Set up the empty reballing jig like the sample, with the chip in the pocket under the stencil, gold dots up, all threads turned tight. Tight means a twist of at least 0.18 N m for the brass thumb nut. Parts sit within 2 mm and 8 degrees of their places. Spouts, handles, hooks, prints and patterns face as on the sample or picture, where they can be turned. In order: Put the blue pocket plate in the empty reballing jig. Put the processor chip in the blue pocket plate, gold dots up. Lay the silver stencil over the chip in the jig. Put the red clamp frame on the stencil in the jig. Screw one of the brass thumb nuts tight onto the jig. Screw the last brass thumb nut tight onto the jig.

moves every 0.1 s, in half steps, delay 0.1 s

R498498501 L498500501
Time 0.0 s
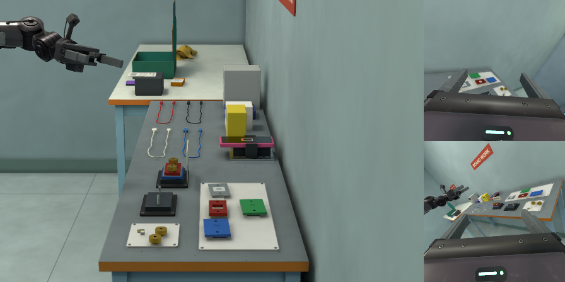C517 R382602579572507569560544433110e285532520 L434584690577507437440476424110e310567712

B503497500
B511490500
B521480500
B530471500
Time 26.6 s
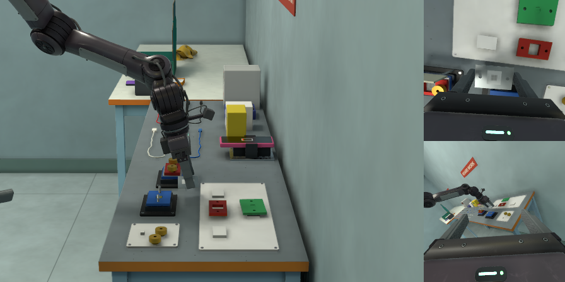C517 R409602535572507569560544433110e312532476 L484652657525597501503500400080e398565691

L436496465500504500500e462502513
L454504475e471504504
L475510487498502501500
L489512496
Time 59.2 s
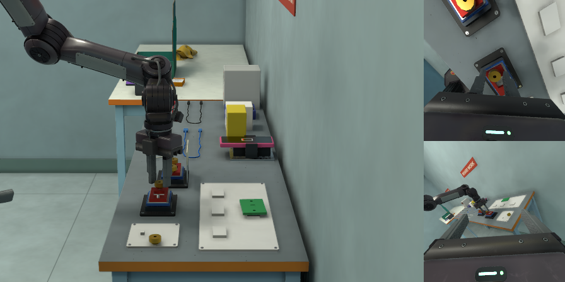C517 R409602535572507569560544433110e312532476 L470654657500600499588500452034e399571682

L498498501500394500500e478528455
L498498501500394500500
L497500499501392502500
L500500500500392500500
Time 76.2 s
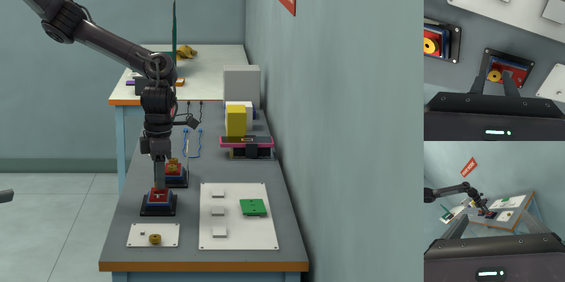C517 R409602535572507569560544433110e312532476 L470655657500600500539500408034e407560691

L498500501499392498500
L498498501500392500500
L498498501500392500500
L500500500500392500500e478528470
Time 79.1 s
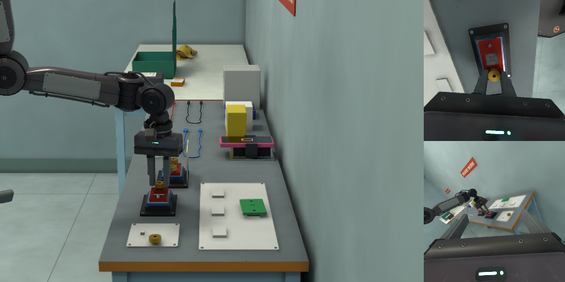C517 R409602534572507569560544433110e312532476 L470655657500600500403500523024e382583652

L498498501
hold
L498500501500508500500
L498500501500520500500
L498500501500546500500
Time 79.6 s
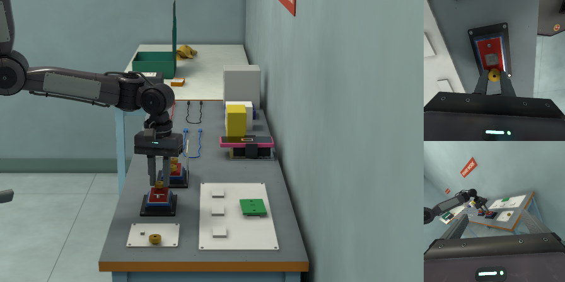C517 R409602534572507569560544433110e312532476 L470655657500600500404500527023e382583652

L498500501500580500500
L498500501500602500500e523494536
L498500501500608500500
L498500501500608500500
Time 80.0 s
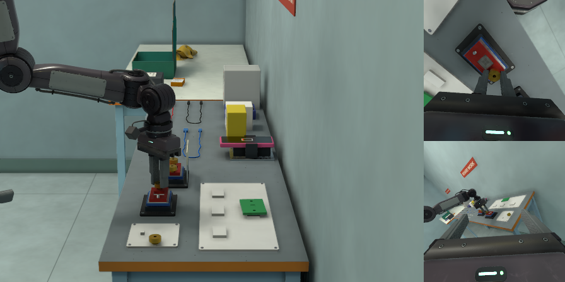C517 R409602534572507569560544433110e312532476 L470655657500600500438500578023e385582657

L498500501500608500500
L498500501502608499500
L498500501502608499500
L498500501500608500500
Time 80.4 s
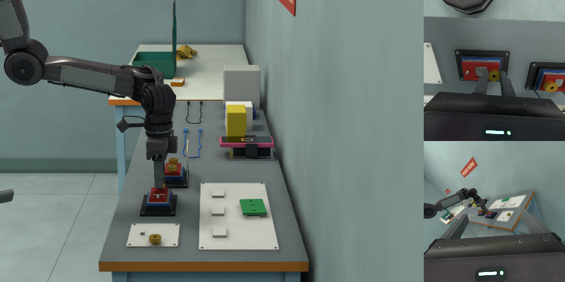C517 R409602535572507569560544433110e312532476 L470655657500600500525500597023e392578670

L498500501500608500500
L498500501500608500500
L498500501500608500500
L498500501502608499500
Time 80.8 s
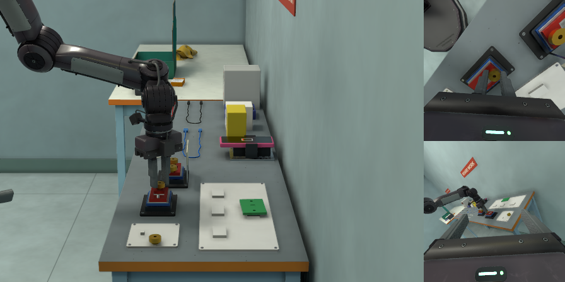C517 R409602534572507569560544433110e312532476 L470655657500600500583500555023e396574678

L498500501502608499500
L498500501500608500500
L498500501500608500500
L498500501500608500500
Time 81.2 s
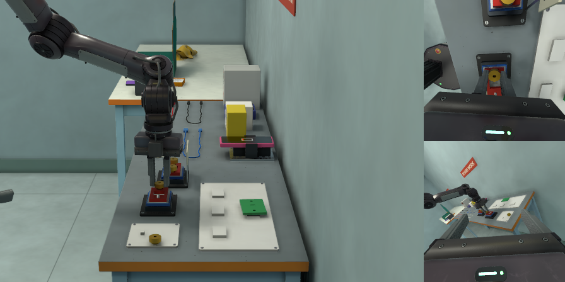C517 R409602534572507569560544433110e312532476 L470655657500600500594500467023e403565688

L498500501500608500500e520478515
L498500501500608500500
L498500501500608500500
L498500501500608500500
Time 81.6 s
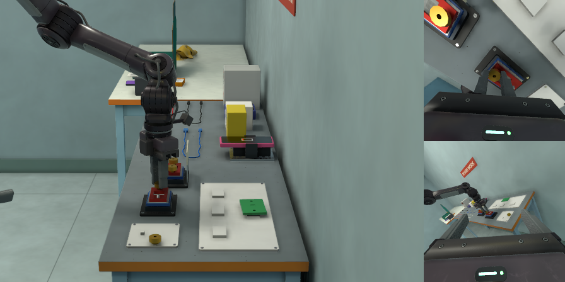C517 R409602535572507569560544433110e312532476 L470655657500600500549500413023e407561691

L498500501500608500500
L498500501500610500500
L498500501500610500500
L500500500500610500500e515486504
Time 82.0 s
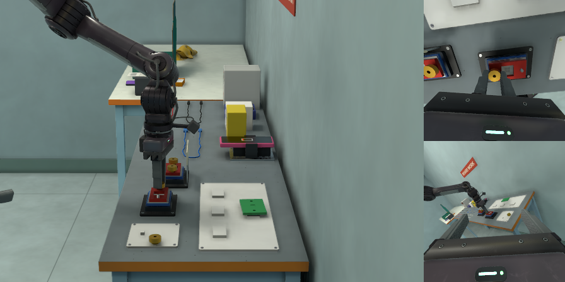C517 R409602534572507569560544433110e312532476 L469655657500600500461500408024e412555694

L500500500500612500500
L500500500500612500500
L500498500500612500500
L498498501500596500500
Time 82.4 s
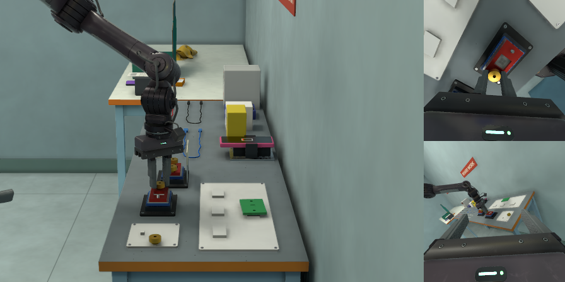C517 R409602535572507569560544433110e312532476 L470655657500600500405500467025e416551695

L498498501499572498500
L500498500499556498500
L498498501500550500500
L500498500500546500500e519482498
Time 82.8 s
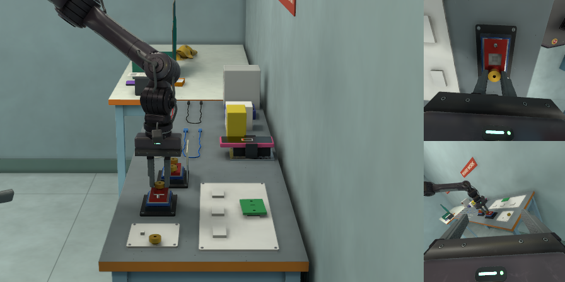C517 R409602535572507569560544433110e312532476 L470655657500600500400500509025e417549696

L498498501500528500500
L498498501500510500500
hold
hold
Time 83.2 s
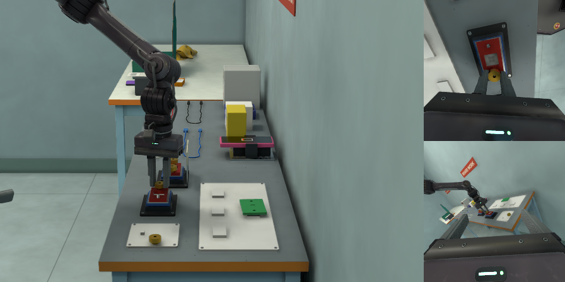C517 R409602535572507569560544433110e312532476 L470655657500600500404500527024e419546696

L498498501500498500511
hold
hold
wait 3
L498500501500494500500
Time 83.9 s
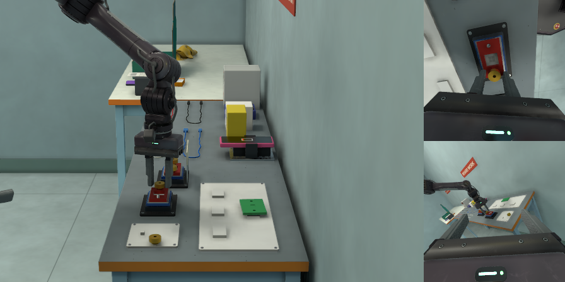C517 R409602535572507569560544433110e312532476 L470655657500600500404500526035e419546696

L498500501500484500500
L498498501500462500500
L498498501500430500500
L500498500499410498500
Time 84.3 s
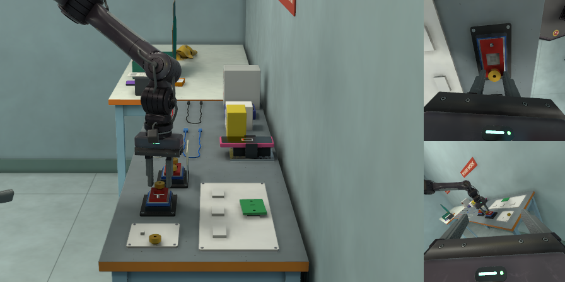C517 R409602535572507569560544433110e312532476 L470655657500600500400500504035e418548696

L497500499500404500500
L497500499500402500500
L498500501500402500500
L498498501500402500500
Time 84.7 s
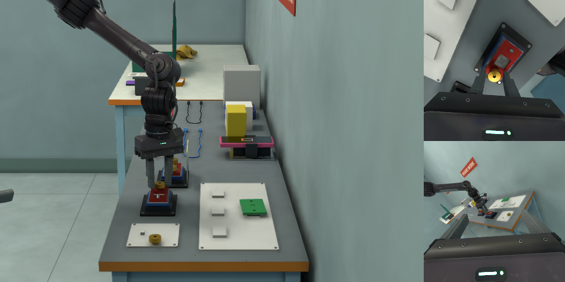C517 R409602535572507569560544433110e312532476 L470655657500600500423500436035e416551695

L498498501500402500500
L498498501502402499500
L498498501502402499500
L497500499499402498500
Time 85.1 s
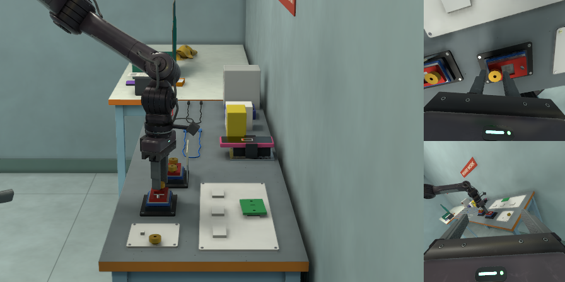C517 R409602535572507569560544433110e312532476 L470655657500600501487501401035e413554694

L498500501499402498500
L498498501500422500500
L498498501500460500500
hold
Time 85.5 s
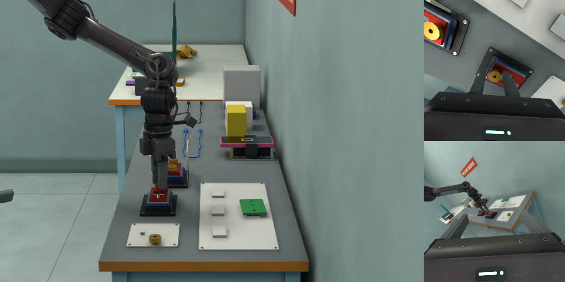C517 R409602535572507569560544433110e312532476 L469655657500600500545500410035e410557693

hold
L498500501500502500465
hold
hold
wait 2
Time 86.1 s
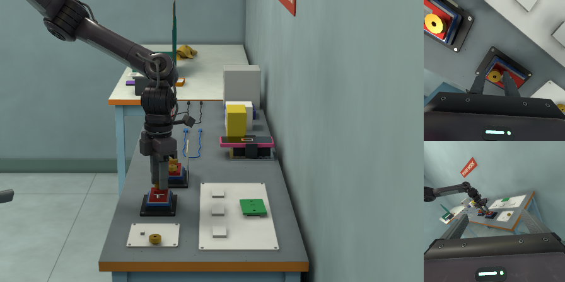C517 R409602535572507569560544433110e312532476 L470655657500600500548500413035e410557693

L498498501
hold
L498496501500512500500
L500496500500524500500
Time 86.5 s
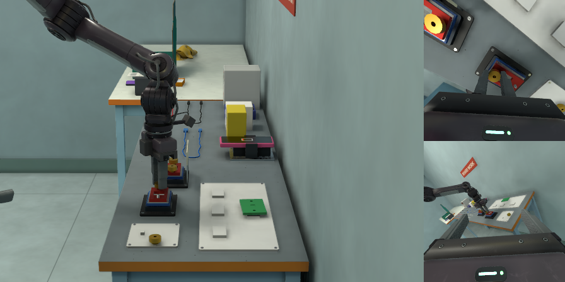C517 R409602535572507569560544433110e312532476 L470655657500600500547500412024e410557693

L500496500500532500500
L497496499500538500500
L497496499500528500500
hold
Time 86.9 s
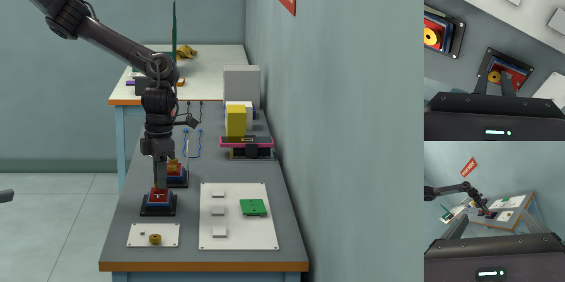C517 R409602535572507569560544433110e312532476 L470655657500600500529500404025e411556693

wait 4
L499494498
hold
hold
L499494498499502498512
hold
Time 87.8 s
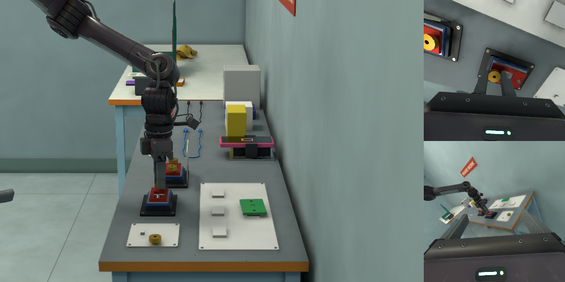C517 R409602535572507569560544433110e312532476 L470655657500600500525500403025e412556694

hold
L499494498500502500500
hold
L496500502
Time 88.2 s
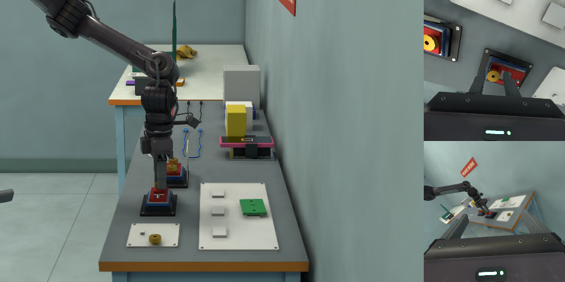C517 R409602535572507569560544433110e312532476 L470655657500600500524500403037e412555694

L497492497500498500500
L498476490500494500500
L498470475500478500500
L500482450500448500500
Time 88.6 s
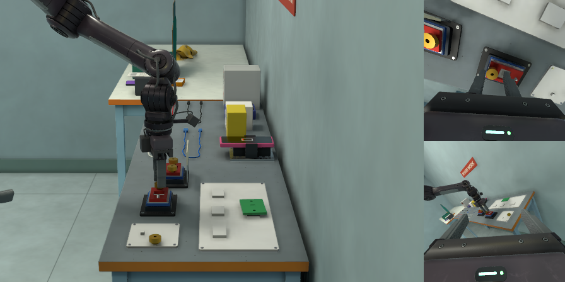C517 R409602535572507569560544433110e312532476 L470653656500600500526500403037e412555694

L498494431500424500500
L499500424500416500500
L499502424500416500500e501544438
L500502426500414500500
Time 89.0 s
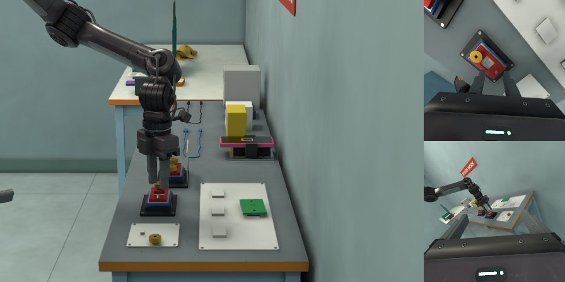C517 R409602534572507569560544433110e312532476 L470650640500600500575500434037e412564683

L498502426500414500500
L500502426500416500500
L500502426500416500500
L500502426500414500500
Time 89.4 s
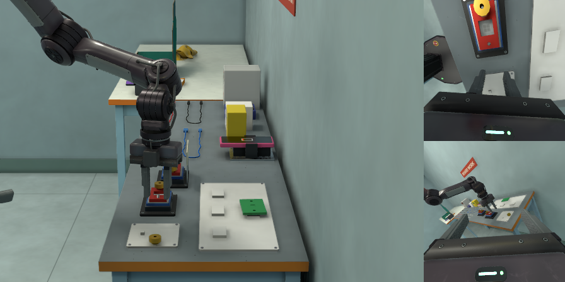C517 R409602534572507569560544433110e312532476 L470651625500600500599500484037e412569672

L500502426499414498500
L500502426499416498500
L499504428500418500500
L499504430500418500500
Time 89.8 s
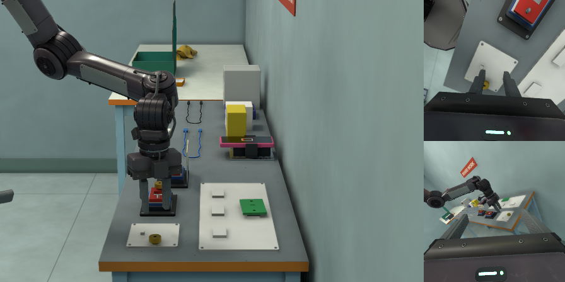C517 R409602534572507569560544433110e312532476 L471652606500600500584500554037e410575654

L498506442500434500500
L499514463499464498500
L501514482499488498500
L500506496
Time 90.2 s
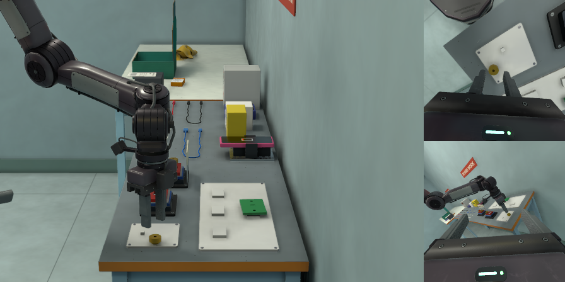C517 R409602534572507569560544433110e312532476 L471654595500600500557500582037e409576648

hold
hold
hold
hold
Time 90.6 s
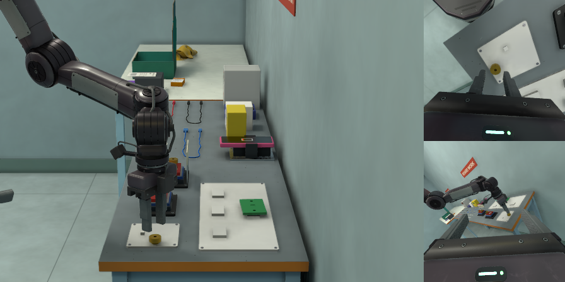C517 R409602534572507569560544433110e312532476 L471655595500600500556500583037e409576647

hold
L498502505
hold
hold
hold
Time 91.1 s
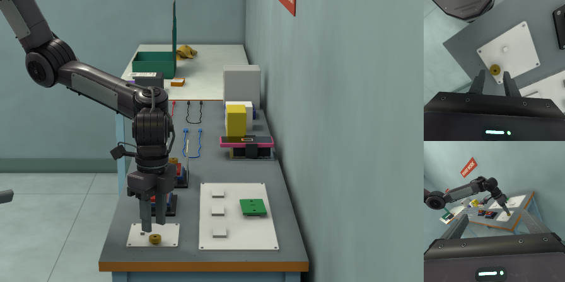C517 R409602534572507569560544433110e312532476 L471655595500600500556500583037e409576648

L501510502
L502524504498498501500
L502528504
L501524502
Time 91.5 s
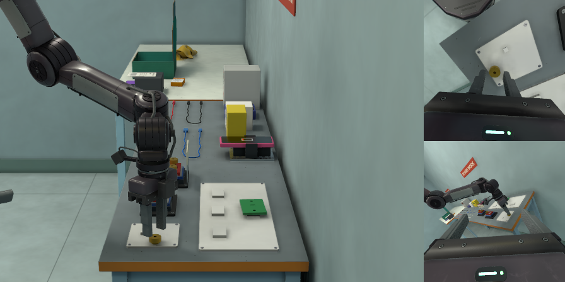C517 R409602534572507569560544433110e312532476 L471660595500600500556501583037e410576648

L499518503
L497512503
hold
L499500503
